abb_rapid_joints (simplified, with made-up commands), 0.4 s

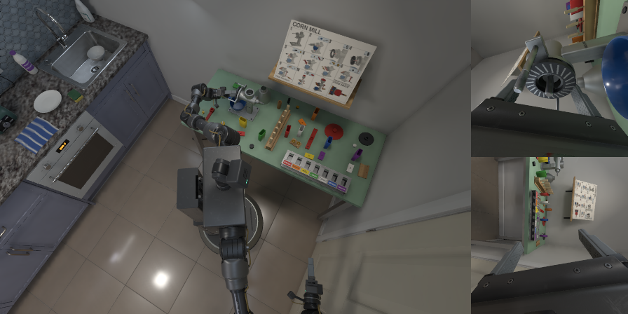R joints 1 69 21 116 -62 47 138, 399 -343 297, 19 95 -24, -15 27 95, 110. L joints 127 144 -105 68 -71 70 76, 133 703 168, 96 -20 19, 26 42 -87, 88. Torso joints 777. Base. Camera 123 -297 1489, -2 38 -92, 100 -6 -5
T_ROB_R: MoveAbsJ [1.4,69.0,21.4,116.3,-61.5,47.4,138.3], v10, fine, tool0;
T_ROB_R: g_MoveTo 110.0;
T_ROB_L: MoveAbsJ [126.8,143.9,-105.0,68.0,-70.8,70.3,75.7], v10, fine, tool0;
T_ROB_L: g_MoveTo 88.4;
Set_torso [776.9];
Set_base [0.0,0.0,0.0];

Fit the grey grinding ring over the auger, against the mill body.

T_ROB_R: MoveAbsJ [1.5,68.9,21.4,116.4,-61.5,47.3,138.3], v20, fine, tool0;
T_ROB_L: MoveAbsJ [122.7,140.5,-109.1,64.8,-69.4,76.3,73.2], v50, fine, tool0;
T_ROB_L: g_MoveTo 78.5;
Set_base [0.4,0.0,-0.2];
